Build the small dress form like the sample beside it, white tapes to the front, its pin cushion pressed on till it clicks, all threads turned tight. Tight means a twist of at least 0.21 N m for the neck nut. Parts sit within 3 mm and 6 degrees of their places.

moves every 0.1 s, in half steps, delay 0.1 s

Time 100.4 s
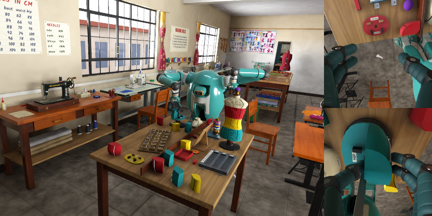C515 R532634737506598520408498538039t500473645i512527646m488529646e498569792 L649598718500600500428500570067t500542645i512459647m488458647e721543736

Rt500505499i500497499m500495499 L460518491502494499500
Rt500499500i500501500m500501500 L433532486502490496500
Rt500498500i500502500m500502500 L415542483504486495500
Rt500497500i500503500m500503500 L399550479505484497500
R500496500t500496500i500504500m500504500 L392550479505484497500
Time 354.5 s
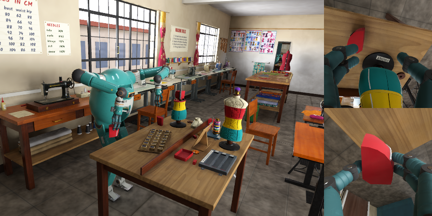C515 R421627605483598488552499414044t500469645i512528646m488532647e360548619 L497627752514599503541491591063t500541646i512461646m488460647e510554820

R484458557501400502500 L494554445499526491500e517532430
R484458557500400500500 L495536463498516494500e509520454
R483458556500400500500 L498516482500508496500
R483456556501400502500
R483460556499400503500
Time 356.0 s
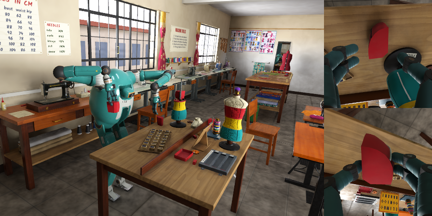C515 R411598644522598497514500599044t500469645i512528646m488532647e324546634 L496639738522598499558488580063t500541646i512461646m488460647e514562803

hold
L504516500
L508534502499502503500
L508542502
L510542501
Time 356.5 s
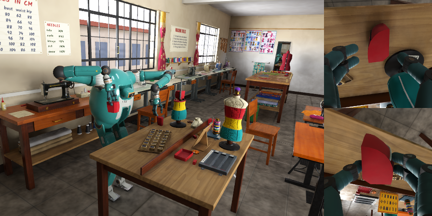C515 R411598644521598497514500599044t500469645i512528646m488532647e324546634 L497644739520598499559488580063t500541646i512461646m488460647e514564804

L507538500
L506532498
L504518500
hold
L500500500
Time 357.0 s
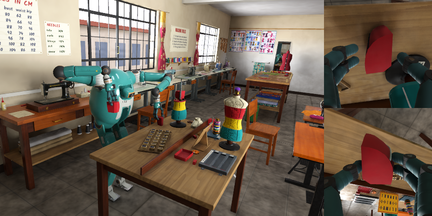C515 R411598644521598497514500599044t500469645i512528646m488532647e324546634 L499652739520598499559488580063t500541646i512461646m488460647e515570803

Lt500496500i500504500m500504500
Lt500488500i500512500m500512500
Lt500488500i500512500m500512500
Lt500488500i500512500m500512500
Lt500495500i500503500m500504500
Lt500495499i500502500m500504499
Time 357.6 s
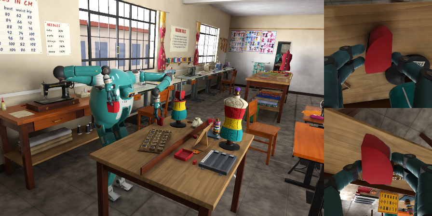C515 R411598644521598497514500599044t500469645i512528646m488532647e324546634 L498652739520598499559488580041t500529646i512472646m488471647e515570804

Lt500490496i500505498m500509497
Lt500484494i500510497m500514496
Lt500485495
Lt500485496i500511498m500516496
L500498500
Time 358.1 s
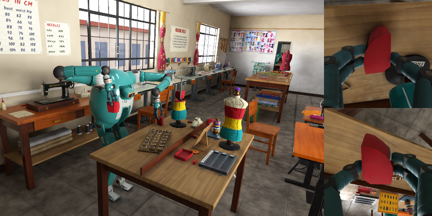C515 R411598644521598497514500599044t500469645i512528646m488532647e325546634 L498652739520598499559488580036t500527645i512474646m488471647e515570804

L500486500
L500472500
L500458500
L498450501
L501456502
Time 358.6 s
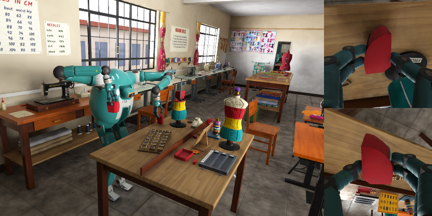C515 R411598644521598497514500599044t500469645i512528646m488532647e324546634 L498646739520598499559489580036t500527645i512475646m488472647e515567804

L500468500
L500484500
hold
hold
L500486514500484500500
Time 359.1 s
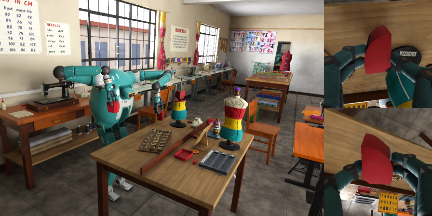C515 R411598644521598497514500599044t500469645i512528646m488532647e324546634 L498639739520598499559488580036t500527645i512475646m488472647e514562806

L500468533500466500500
L501448554500446500500e488460541
L503434572500428500500e481450557
Rm500483496 L503422583500414500500e474448571
L502418589500408500500e465452579
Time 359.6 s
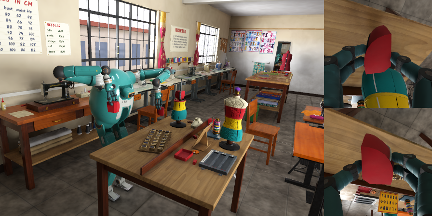C515 R411598644521598497514500599044t500469645i512528646m488532647e324546634 L499629750520598506525489596036t500527645i512475646m488472647e512555814

L503416591500408500500e455454583
L503416591501408502500
L502422586501412502500
L504426578500420500500
L502444560501440502500
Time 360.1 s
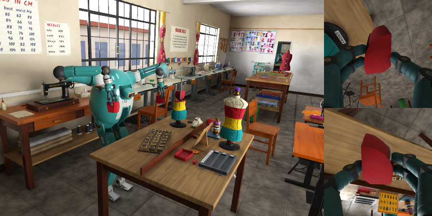C515 R411598644521598498514500599044t500469645i512528646m488532647e325546634 L499607774508598518444489582036t500527645i512475646m488472647e499544837

L501464539501460502500
L502482518502480499500
L502494506502494499500
hold
hold
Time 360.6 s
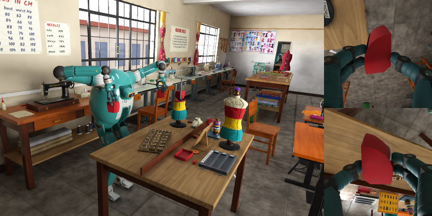C515 R411598644521598497514500599044t500469645i512528646m488532647e324546634 L499598783501598520420489559036t500527645i512475646m488472647e492542846

hold
B501503500
B504508500
B508514500
B511520501
B513525501
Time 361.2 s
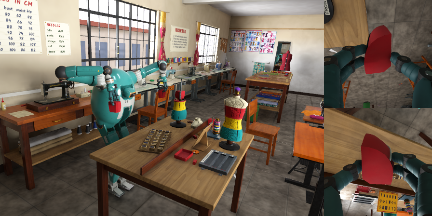C515 R415598646522598497514500599044t500469645i512528646m488532647e328546636 L503598786502598520420489559036t500527645i512475646m488472647e495542848

B515529501
B517531501
B518534501
L502500499 B519535501
B520536501
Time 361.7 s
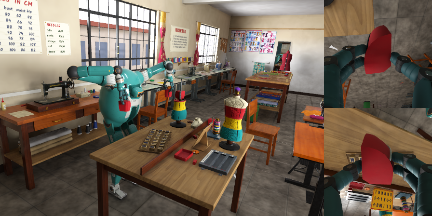C515 R432598656521598498513500599044t500469645i512528646m488532647e344546645 L519598796501598520420489559036t500527645i512475646m488472647e510542857

B519535501
B518534501
B517531501
B515528501
B512524500
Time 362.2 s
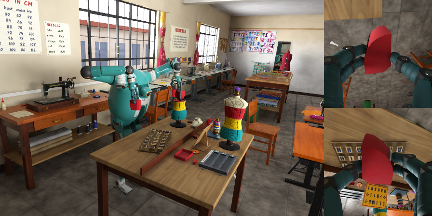C515 R451598666521598498513500599044t500469645i512528646m488532647e363546655 L538598806501598520420489559036t500527645i512475646m488472647e529542868

B510519500
B508513500
B504508501
hold
hold
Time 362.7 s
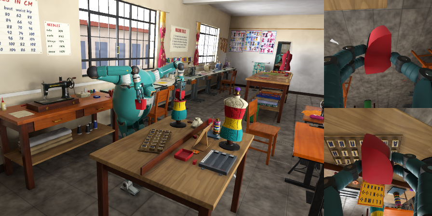C515 R459598671521598498513500599044t500469645i512528646m488532647e372546660 L546598811501598520420489558036t500527645i512475646m488472647e538542873

hold
hold
hold
Rt500515497
hold
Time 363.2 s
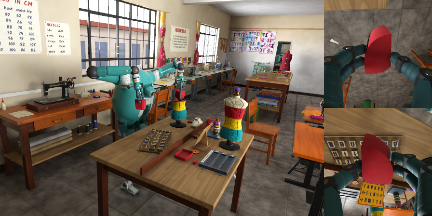C515 R458598671521598498513500599044t500469645i512528646m488532647e372546660 L545598811501598520420489558036t500527645i512475646m488472647e538542873

hold
hold
R513496513500494500500
R525492529500486500500
R543486546500476500500
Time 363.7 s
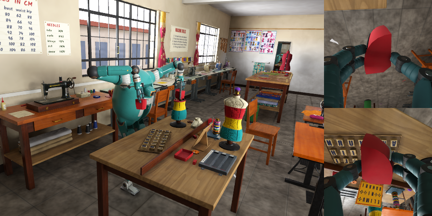C515 R460597673521598498510500600044t500469645i512528646m488532647e373546660 L545598811501598520420489558036t500527645i512475646m488472647e538542873

R557482561501470502500
R570478575503468501500
R576478582502466499500
R576480582500462500500e621458482
R576482582501460502500
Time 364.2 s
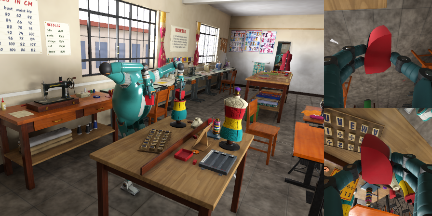C515 R477592692520598505480499598044t500469645i512528646m488532647e397538651 L545598811501598520420489558036t500527645i512475646m488472647e538542873

R578482584503458501500
R579484585503456501500
R579484583500456500500e623474528
R579484583500458500500
R579484583500460500500
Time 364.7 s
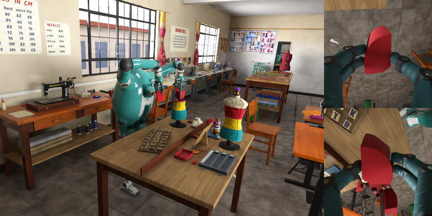C515 R498588714515598513443497582044t500469645i512528646m488532647e433529654 L545598811501598520420489558036t500527645i512475646m488472647e538542873

R578484581501460502500
R575486580501460502500e601496557
R571488574502464499500e589500560
R562496555502474499500e568506550
R554506535500484500500
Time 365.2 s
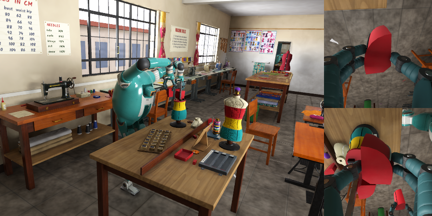C515 R519584736508598518418496557044t500469645i512528646m488532647e462528668 L545598811501598520420489558036t500527645i512475646m488472647e538542873

R545512517500492500500
R535514507
R519510500
hold
hold
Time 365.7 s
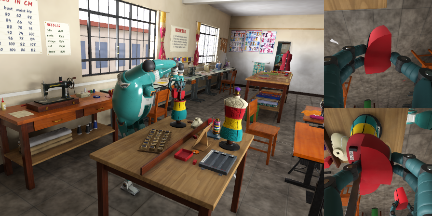C515 R528587739506598519415495553044t500469645i512528646m488532647e472531675 L545598811501598520420489558036t500527645i512475646m488472647e538542873

hold
R503502501501500497500
R507504500
R507504500
R509504499
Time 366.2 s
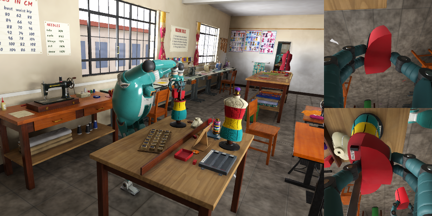C515 R529588739508598519415496553044t500469645i512528646m488532647e472532675 L545598811501598520420489558036t500527645i512475646m488472647e538542873

R509504499501500497500
R510504501
R507504500501502497500
R504508500
R503510501
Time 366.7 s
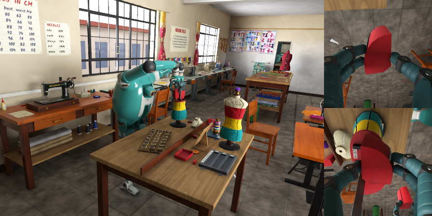C515 R531589739510598519416498554044t500469645i512528646m488532647e473533675 L545598811501598520420489558036t500527645i512475646m488472647e538542873

R501510502
R500510500
R499510498
R500510500
R500510500
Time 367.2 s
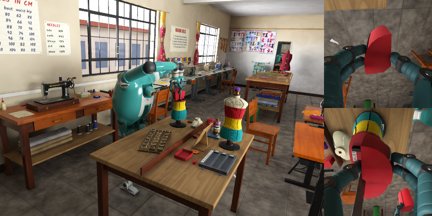C515 R531592739509598519416498554044t500469645i512528646m488532647e473534675 L545598811501598520420489558036t500527645i512475646m488472647e538542873

R500510500
R500510500
R500508500
R500500500
hold
hold
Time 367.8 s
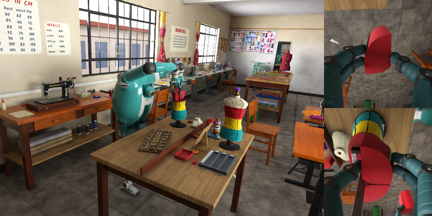C515 R531594739510598519416498554044t500469645i512528646m488532647e473535674 L545598811501598520420489558036t500527645i512475646m488472647e538542873

hold
hold
hold
Rt500514497i500492498m500486496 L517490494
Rt500506499i500497499m500494499 L538478486500502500500
Rt500499500i500501500m500501500 L562462478
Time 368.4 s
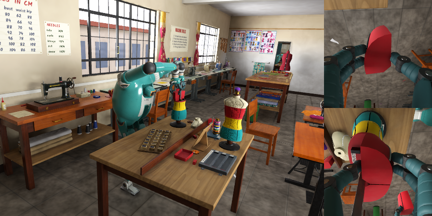C515 R531594739510598519416498554045t500469646i512528646m488532647e474535674 L548596810501598520420489559036t500527645i512475646m488472647e538542873

Rt500498500i500502500m500502500 L581450471500504500500
Rt500497500i500503500m500503500 L595444463
R499498498t500496500i500504500m500504500 L598442456499504498500
R497482495t500494500i500507500m500506500 L593442441499506498500e535480420
R493466488t500496500i500507500m500503500 L577448422499506498500e527460406
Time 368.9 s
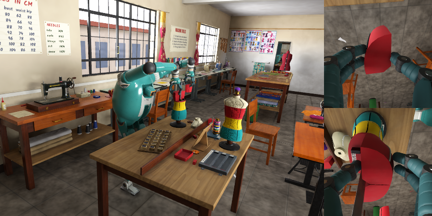C515 R531593739509598519416498554053t500464646i512532646m488536647e473535674 L571583801501598519422489561036t500527645i512475646m488472647e546541861

R482462471500502500500 L552456402501508497500e515444392
R468472452498508501500 L530468385501510497500e507446385
R450482430497510502500 L508476375500510496500e501458387
R434500416495512503500 L491490374499508498500e501478387
R423508413493516504500 L482494375499508498500e496490387
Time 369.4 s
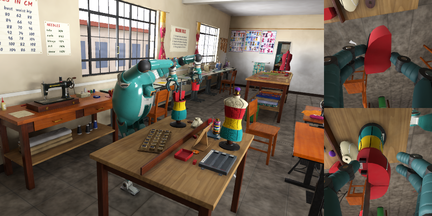C515 R522586726510598517419498558060t500461646i512538646m488538647e464531667 L581574772504598519427489567036t500527645i512475646m488472647e550529831

R418510417493520504500 L478494377499508498500e489496387
R413514420494520506500 L475496376499508498500e481502382
R411520421493520507500 L474498378500508500500e471508377
R412518423493520507500 L467498377497510499500
R412518423494518506500 L455502385497510499500
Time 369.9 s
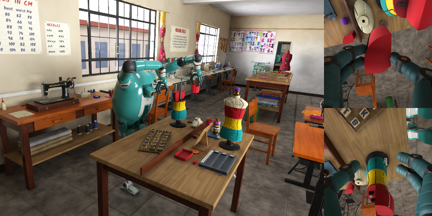C515 R499590704508599509431499572060t500461646i512538646m488538647e438532654 L575572738505598519432490572036t500527645i512475646m488472647e547529799

R411520424494518506500 L433514403499508498500
R411518424494518506500 L413520427
R414516426495518508500 L400526468e492488498
R415516428495518508500 L395532501e508480528
R420516432494516506500 L411532524e517486539
